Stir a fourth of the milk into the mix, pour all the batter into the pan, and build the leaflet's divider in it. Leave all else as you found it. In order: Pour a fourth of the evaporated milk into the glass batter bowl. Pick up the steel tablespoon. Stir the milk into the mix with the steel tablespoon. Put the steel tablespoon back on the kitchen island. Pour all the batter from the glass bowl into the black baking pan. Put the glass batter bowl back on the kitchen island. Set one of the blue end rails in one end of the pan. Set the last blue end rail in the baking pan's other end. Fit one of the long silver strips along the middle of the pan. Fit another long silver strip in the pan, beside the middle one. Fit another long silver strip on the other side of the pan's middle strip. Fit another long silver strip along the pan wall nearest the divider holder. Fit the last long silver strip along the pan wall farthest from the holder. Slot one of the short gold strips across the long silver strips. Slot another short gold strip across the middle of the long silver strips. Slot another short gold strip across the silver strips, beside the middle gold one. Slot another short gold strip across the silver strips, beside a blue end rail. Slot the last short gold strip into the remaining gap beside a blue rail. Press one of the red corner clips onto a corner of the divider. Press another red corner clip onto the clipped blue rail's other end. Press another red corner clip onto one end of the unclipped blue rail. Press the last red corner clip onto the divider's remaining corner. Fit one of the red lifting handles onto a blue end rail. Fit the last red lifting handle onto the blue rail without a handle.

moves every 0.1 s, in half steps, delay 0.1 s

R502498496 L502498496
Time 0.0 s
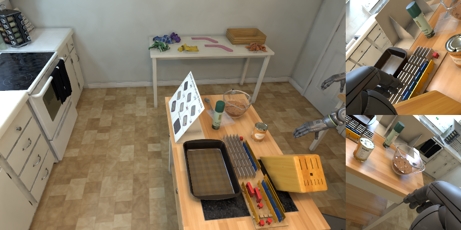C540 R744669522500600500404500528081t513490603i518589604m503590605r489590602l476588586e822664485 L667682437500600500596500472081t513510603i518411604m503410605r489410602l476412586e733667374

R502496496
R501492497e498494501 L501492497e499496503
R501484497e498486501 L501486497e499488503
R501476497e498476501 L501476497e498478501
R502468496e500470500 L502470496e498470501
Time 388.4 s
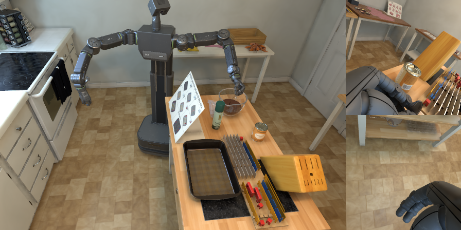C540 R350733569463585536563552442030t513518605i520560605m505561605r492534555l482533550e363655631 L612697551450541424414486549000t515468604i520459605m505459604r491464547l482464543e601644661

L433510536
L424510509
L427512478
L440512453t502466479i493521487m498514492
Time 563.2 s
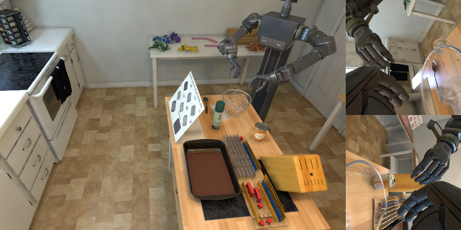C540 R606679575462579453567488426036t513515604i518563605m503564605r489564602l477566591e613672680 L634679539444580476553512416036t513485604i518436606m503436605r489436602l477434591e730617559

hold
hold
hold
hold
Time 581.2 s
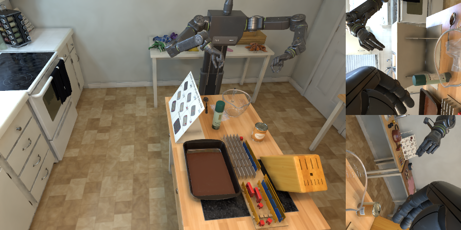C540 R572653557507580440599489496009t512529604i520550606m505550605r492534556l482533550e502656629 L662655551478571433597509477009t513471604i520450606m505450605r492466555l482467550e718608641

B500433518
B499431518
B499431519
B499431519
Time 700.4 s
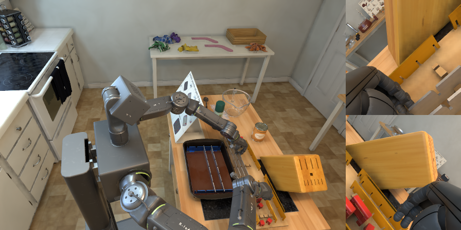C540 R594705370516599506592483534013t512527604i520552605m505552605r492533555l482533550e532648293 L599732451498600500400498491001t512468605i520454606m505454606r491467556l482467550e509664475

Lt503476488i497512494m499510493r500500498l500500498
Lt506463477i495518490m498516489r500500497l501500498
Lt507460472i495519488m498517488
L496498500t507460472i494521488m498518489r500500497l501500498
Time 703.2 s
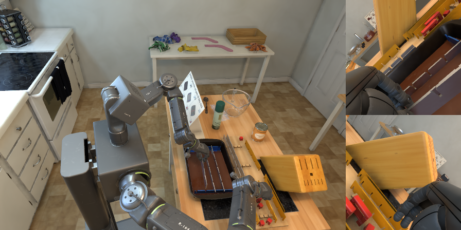C540 R594705370516599506592483534013t512527604i520552605m505552605r492533555l482533550e532648293 L542721428507600501400507493000t512465604i520457606m505456605r492464547l482465543e496648493

hold
hold
hold
L497504501504494495500
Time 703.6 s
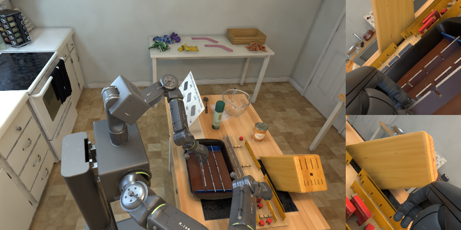C540 R594705370516599506592483534013t512527604i520552605m505552605r492533555l482533550e532648293 L542722427506600501400506493000t512465604i520457606m505456605r492464547l482465543e496648493

L499510502509490491500
L497520501
L498528499504494495500
L497532501
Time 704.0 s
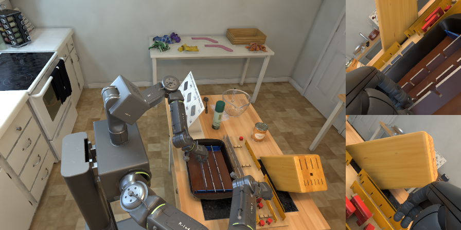C540 R594705370516599506592483534013t512527604i520552605m505552605r492533555l482533550e532648293 L542723428509599504401510489000t512465604i520457606m505456605r492464547l482465543e498650491

L497534501
L497530501
L496528500i493522487m498519487e507514494
L496524498
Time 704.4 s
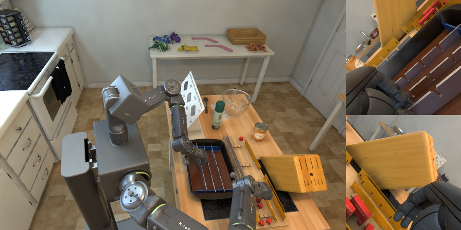C540 R594705370516599506592483534013t512527604i520552605m505552605r492533555l482533550e532648293 L542729428510599505401510488000t512465604i520457606m505456605r492464547l482465543e500655490

L498522495
hold
L498506499
hold
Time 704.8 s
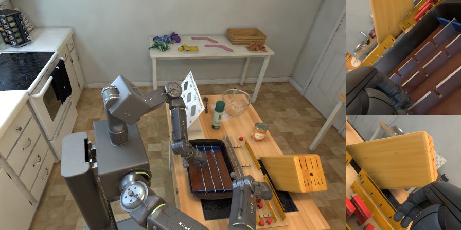C540 R594705370516599506592483534013t512527604i520552605m505552605r492533555l482533550e532648293 L542733427510599505401510488000t512465604i520457605m505456605r492464547l482465543e501657488

hold
hold
hold
hold
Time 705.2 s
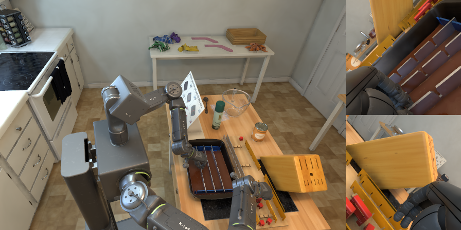C540 R594705370516599506592483534013t512527604i520552605m505552605r492533555l482533550e532648293 L542733427510599505401511488000t512465604i520457605m505456605r492464547l482465543e501657488

hold
hold
Lt505472486i496515493m499513493
Lt501493498i499504499m500503499
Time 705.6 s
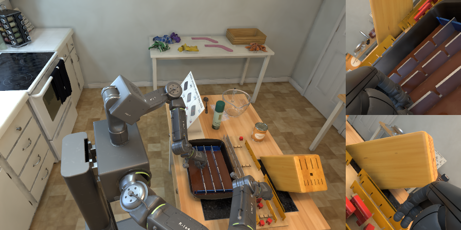C540 R594705370516599506592483534013t512527604i520552605m505552605r492533555l482533550e532648293 L542733427510599505401511488000t512465604i520457605m505456605r492464547l482465543e501657488

Lt500501500i500499500m500499500
L497500501t500501500i501499500m501499500
Lt500501499i500498499m500498499
Lt500502499i500498499m500498499
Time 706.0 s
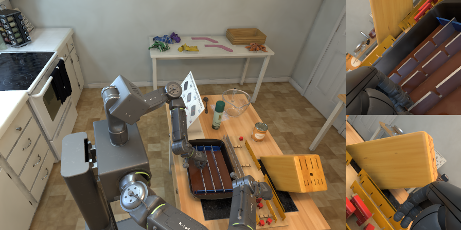C540 R594705370516599506592483534013t512527604i520552605m505552605r492533555l482533550e532648293 L542733427510599505401511488000t512468605i520455606m505454605r492464547l482465543e501657488

Lt501505500i500493500m500495500r500500501l500500501
Lt501505500i500494500r500502505l501502502
Lt501503500i500496500r500501504l500502504
Lt500501500m500499500l500501503
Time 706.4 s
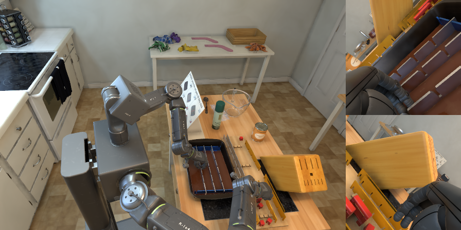C540 R594705370516599506592483534013t512527604i520552605m505552605r492533555l482533550e532648293 L542733427510599505401510488009t512472604i520450605m505450605r492465548l482466543e501657488

Lr500500502l500500502
Ll500499503
Lr500500502
hold
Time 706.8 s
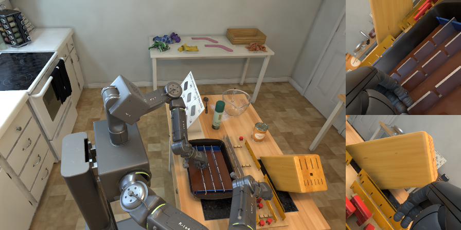C540 R594705370516599506592483534013t512527604i520552605m505552605r492533555l482533550e532648293 L542733427510599505401510488011t512473604i520449605m505449605r492466552l482467547e501657488

Lr500500502
hold
Lr500501502l501501501
L497482501
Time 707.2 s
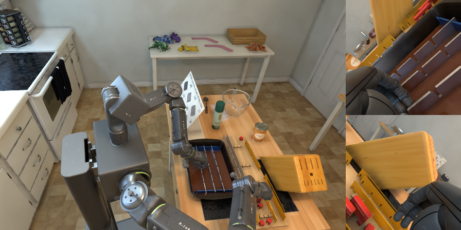C540 R594705370516599506592483534013t512527604i520552605m505552605r492533555l482533550e532648293 L542733427510599505401511488011t512473604i520449605m505449605r492466554l482466549e501657488

L497460501i500501500m500501500
L512434508501500498500t501498500
L530416516t502488496i499506498m500506497r500499499l500500499e479440512
L561428530500502496500t500498500i500502500m500501500r500500501l500500501e477450516
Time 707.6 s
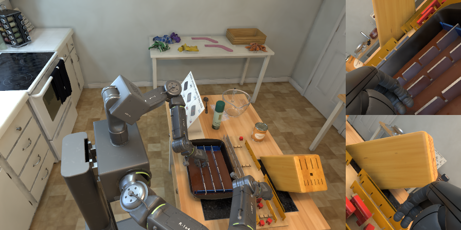C540 R594705370516599506592483534013t512527604i520552605m505552605r492533555l482533550e532648293 L543728427510599505401511488010t512472604i520450605m505450605r492467555l482467550e500654489

L592454544498502495500t501491497i499505498m500505498r500500499l500500499e481470513
L613482555497502492500t499507502i500497501m500498502r500500501l500500501e491498509
L622494559497502492500t500499500i500501500m500501500e498508504
L624498560498504490500t501490497i499505499m499505498r500499499l500500499e505514498
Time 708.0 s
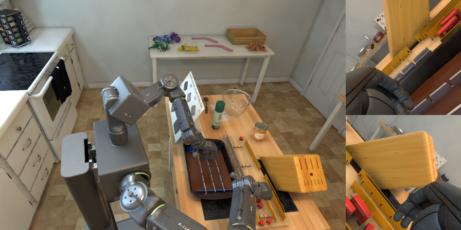C540 R594705370516599506592483534013t512527604i520552605m505552605r492533555l482533550e532648293 L557719433513599504401513489000t513465602i519454604m505454604r492466555l482467550e497647491

L623498562498504490500t500503501i500498500m500499500r499500500l501500500e515516487
L622502559499502488500t499504502i501497501m500497501l501500500e519520482
L621506559498502490500t499507502l500500501e528524471
L600528550500502491500m500498501r500500501
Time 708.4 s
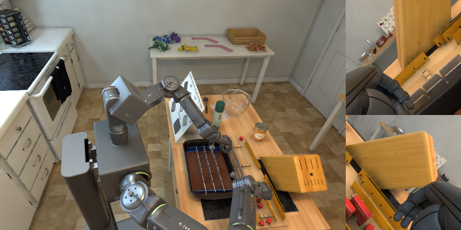C540 R594705370516599506592483534013t512527604i520552605m505552605r492533555l482533550e532648293 L578719443517599503402517490002t513467603i519452605m505453604r491466555l483467550e499649490

L569554536
L537556521
L513538510
hold
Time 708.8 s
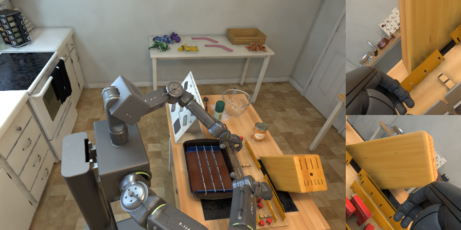C540 R594705370516599506592483534013t512527604i520552605m505552605r492533555l482533550e532648293 L593725450519598502402520491007t512470604i520451605m505451605r491466556l482467550e503656486

hold
hold
hold
L497510501
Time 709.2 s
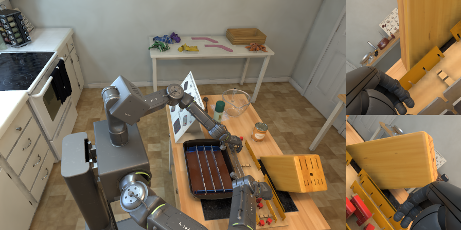C540 R594705370516599506592483534013t512527604i520552605m505552605r492533555l482533550e532648293 L593727450520598502403520491007t512470604i520451605m505451605r491466556l482467550e503658485

L497520501499500502500
L497524501
L499522502
hold
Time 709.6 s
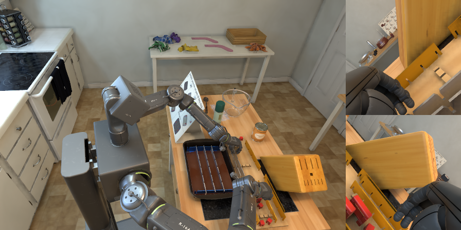C540 R594705370516599506592483534013t512527604i520552605m505552605r492533555l482533550e532648293 L594730450520598502402520491007t512470604i520451605m505451605r491466556l482467550e504660485

L498506499
hold
hold
hold
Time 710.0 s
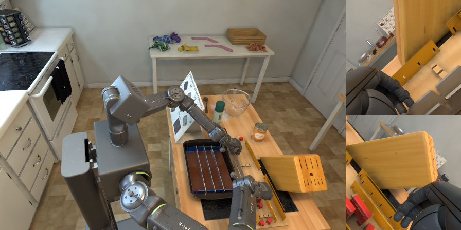C540 R594705370516599506592483534013t512527604i520552605m505552605r492533555l482533550e532648293 L594732450519598502402520491007t512470604i520451605m505451605r491466556l482467550e504661485

Lt500496500i500505500m500505500
hold
Lt500496500i499506500m500505500
Lt500499500m500501500
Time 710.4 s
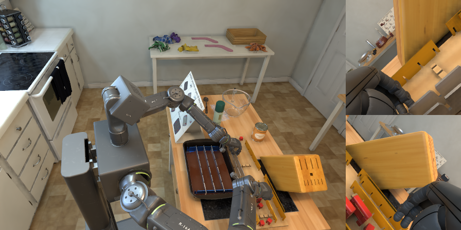C540 R594705370516599506592483534013t512527604i520552605m505552605r492533555l482533550e532648293 L594732450519598502402520491002t512468604i521454606m505454605r491466556l482467550e504661484

Lt502484494i498508497m499507496r500500498l500500499
Lt505470483i496515492m499514491l501500498
Lt507461473i495519488m498519487r500500497
Ll501500498
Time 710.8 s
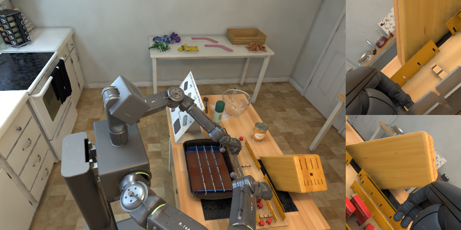C540 R594705370516599506592483534013t512527604i520552605m505552605r492533555l482533550e532648293 L594732450519598502402520491000t512466604i520456606m504456605r491466554l482467550e504661484

Lt506464475i493520489m499519487r500500498l501500498
Lt506465476r500500498
Lr500500498l500500498
hold
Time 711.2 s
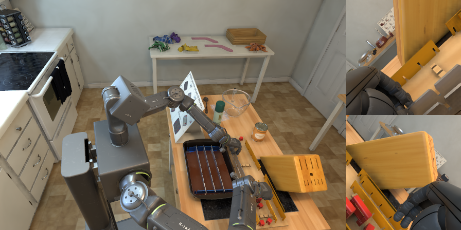C540 R594705370516599506592483534013t512527604i520552605m505552605r492533555l482533550e532648293 L594732450519598502402520491000t512464603i521456605m505456605r492466552l483467547e504661484

Lr500500498l500500498
hold
L496494500
L495476502i494521488r500499498l500499498
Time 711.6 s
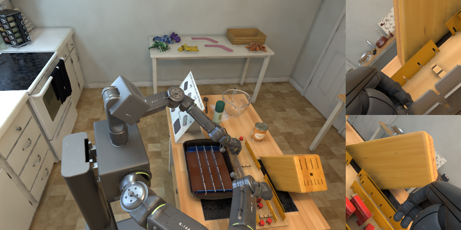C540 R594705370516599506592483534013t512527604i520552605m505552605r492533555l482533550e532648293 L594732450519598502402520491000t512464603i521456605m505456605r492466550l482467545e504661484

L496452500e497468503
L495420498e495444502
L487404490498500499500
L464422464499500497500r500499499l500499499
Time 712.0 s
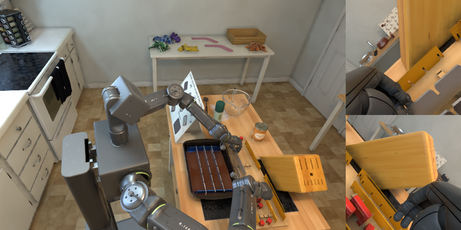C540 R594705370515599506592483534013t512527604i520552605m505552605r492533555l482533550e532648293 L594725450520598502402520491000t512464603i520456605m505456605r492466548l482466543e503656485

L437454435500502496500
L420482416500504491500e497490503
L418498410500504491500
L428518421499504493500
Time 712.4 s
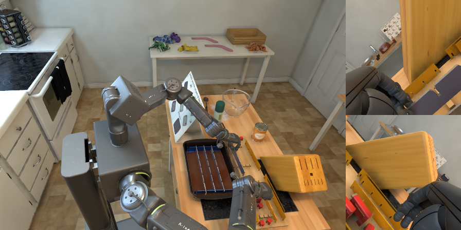C540 R594705370516599506592483534013t512527604i520552605m505552605r492533555l482533550e532648293 L585715441523597502403523492000t512464603i520456605m505456605r492465547l482465543e501650487

L445536438500504496500
L464534462
hold
hold
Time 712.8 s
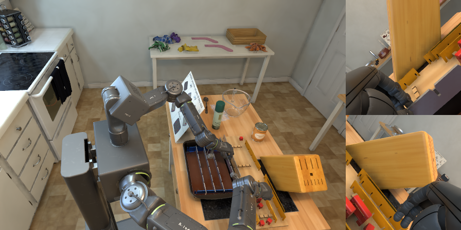C540 R594705370516599506592483534013t512527604i520552605m505552605r492533555l482533550e532648293 L576720430526596501404526494000t512464603i520456605m505456605r492465547l482465543e502653486

hold
hold
L497508501501502498500
L499518502
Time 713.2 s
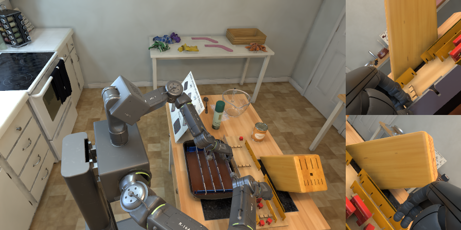C540 R594705370516599506592483534013t512527604i520552605m505552605r492533555l482533550e532648293 L575720429526597501404526494000t512464603i520456605m505456605r492465547l482465543e503654486

L499528502501502498500
L497532501e503518497
L496534500e504520495
L496534500e504522495
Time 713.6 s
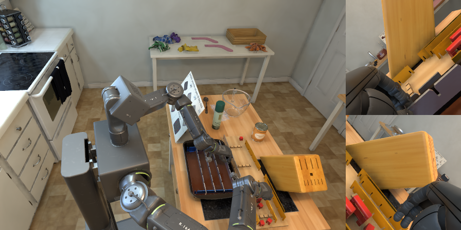C540 R594705370516599506592483534013t512527604i520552605m505552605r492533555l482533550e532648293 L575725429527596501404527495000t512464603i520456605m505456605r492465547l482465543e503657486

L496530500499500497500e503526499
L495528502e503522497
L493524501500500496500
L493522501
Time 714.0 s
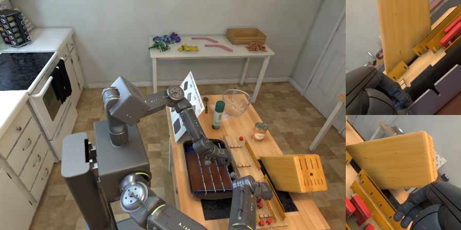C540 R594705370516599506592483534013t512527604i520552605m505552605r492533555l482533550e532648293 L575730429528596501404528495000t512464603i520456605m505456605r492465547l482465543e504661485

L494512499
L496506500
hold
hold
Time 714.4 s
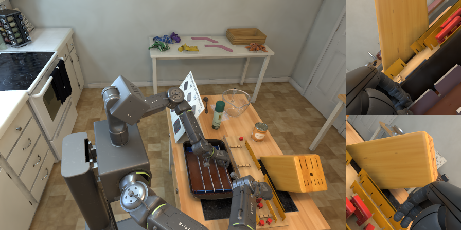C540 R594705370516599506592483534013t512527604i520552605m505552605r492533555l482533550e532648293 L575733429529596501404529495000t512464603i520456605m505456605r492465547l482465543e504663485

hold
hold
Lt504472485i496517492m499515491r500499500
Lt501490496i499506498m500506497
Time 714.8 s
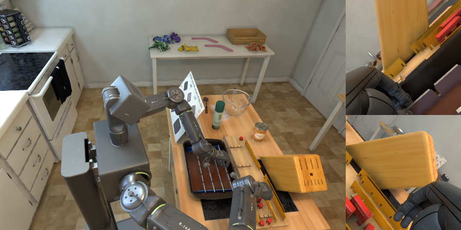C540 R594705370516599506592483534013t512527604i520552605m505552605r492533555l482533550e532648293 L575733429529596501404529495000t512464603i520456605m505456605r492465547l482465543e504663485

Lt500501500i500499500m500499500r500501500
Lt500501500i500499500m500499500r500501500
Lt500501500i499498500m500498500
Lt500502500i500498500m500498500
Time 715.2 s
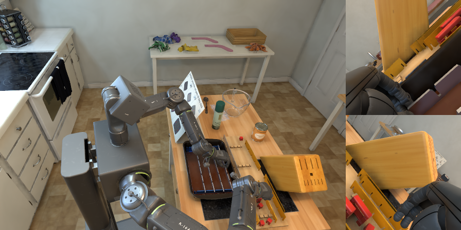C540 R594705370516599506592483534013t512527604i520552605m505552605r492533555l482533550e532648293 L574733429529596501404529495000t512466604i520454606m505454605r492465547l482465543e504663485

Lt500503499i500497499m500497499
hold
Lt500502500r500500501l500500501
Lm500498501
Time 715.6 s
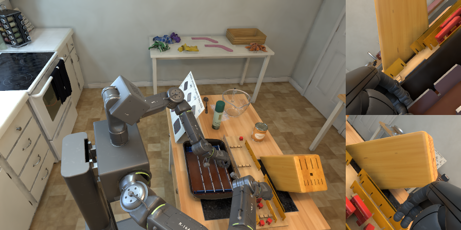C540 R594705370516599506592483534013t512527604i520552605m505552605r492533555l482533550e532648293 L574733429529596501404529495005t512469603i520451605m505452604r492465547l482465543e504663485

hold
Lr500500501
Lm500498501l500501501
hold
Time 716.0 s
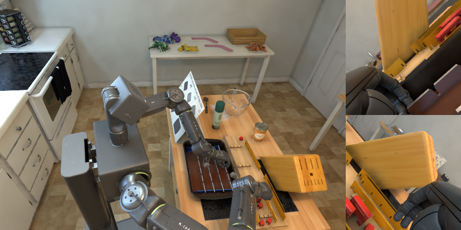C540 R594705370516599506592483534013t512527604i520552605m505552605r492533555l482533550e532648293 L574733429529596501404529495006t512470604i520450605m505451605r492465548l482465543e504663485

hold
L497486501
L499472502t501500501i500501501m500499501r500501507l501501506
L503454503t501496499i499502499m500502499r500501506l501501505
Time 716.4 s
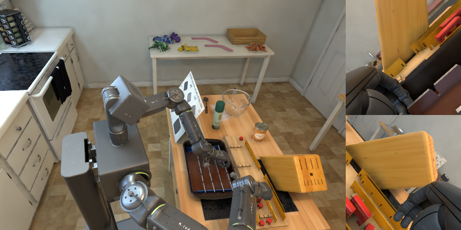C540 R594705370516599506592483534013t512527604i520552605m505552605r492533555l482533550e532648293 L574733429529596501404529495007t512470604i520450605m505451605r492465549l481466544e504663485

L509446509500500504500t502487496i499507498m500508497r500500503l501500503
L523450528500498515500t500501501i500501500m500501500r500500502l500500502e495448502
L535464549499498526500i501498501m500498501e497446497
L545478566498496534500t499507502e504450486
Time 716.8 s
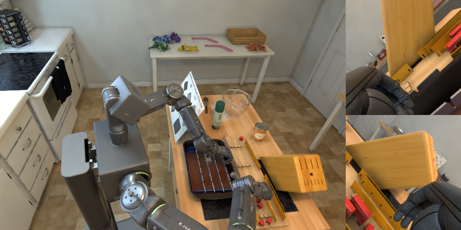C540 R594705370516599506592483534013t512527604i520552605m505552605r492533555l482533550e532648293 L576725430526597501404526495000t513463602i519454604m505455604r492466554l482467549e503657486

L549486572496496538500
L550492575495494540500t500501500
L546496573496494538500
L534512555498496530500
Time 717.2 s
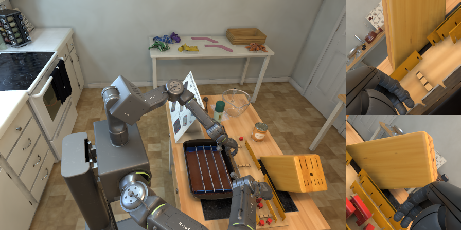C540 R594705370516599506592483534013t512527604i520552605m505552605r492533555l482533550e532648293 L584723442504600500400504493007t512470604i520451605m505451605r492466556l482467550e504650484

L521528536498498519500
L507530519
hold
L497504503500500500500
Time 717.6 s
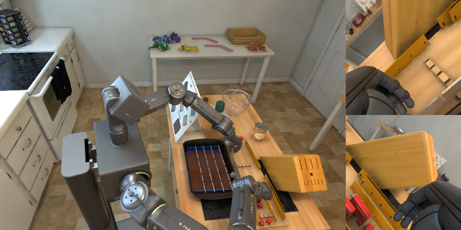C540 R594705370516599506592483534013t512527604i520552605m505552605r492533555l482533550e532648293 L589726450490599499401490491007t512470605i520451605m505451605r492466556l482467550e506654481

hold
hold
hold
L497512501
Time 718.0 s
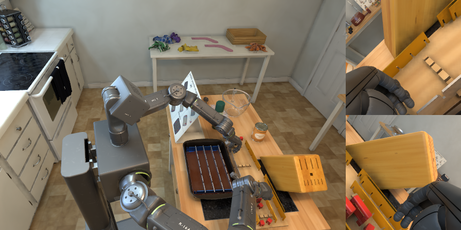C540 R594705370516599506592483534013t512527604i520552605m505552605r492533555l482533550e532648293 L589727450490599499401490491007t512470605i520451605m505451605r492466556l482467550e506654481

L496524498
L496528498
L496524500500500500500
L497514501
